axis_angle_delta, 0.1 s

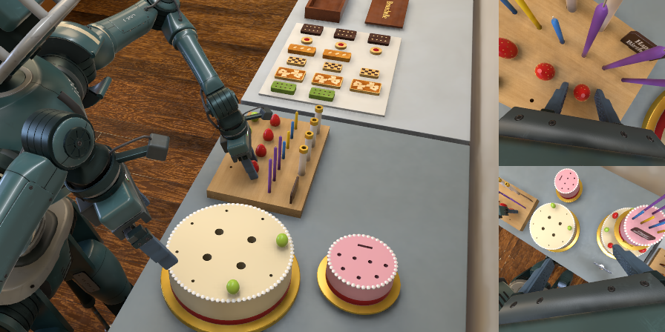R 327 -236 1250, 36 21 -91, 51 -86 0, 110. L 423 315 892, 34 4 -94, 10 -99 0, 50. Base. Camera 504 -745 1822, -6 75 -66, 100 9 0

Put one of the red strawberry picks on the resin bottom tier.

left rotation: -0.66 -0.64 -0.40 0.1; gripper: 2.6
base: 0.0 0.0 0.0
